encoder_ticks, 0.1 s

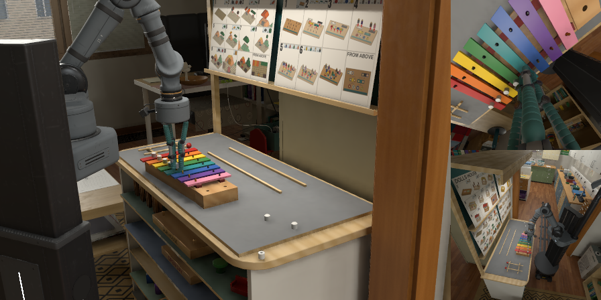R joints -40 85 31 130 -6 22 -15, 381 -100 85, -1 0 -100, -57 -82 0, 13. Torso joints 765. Base. Camera -839 -883 586, 85 43 -31, 44 -90 -4
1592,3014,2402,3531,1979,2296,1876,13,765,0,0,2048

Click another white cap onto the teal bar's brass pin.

1588,3021,2412,3536,1994,2273,1870,8,765,0,0,2048
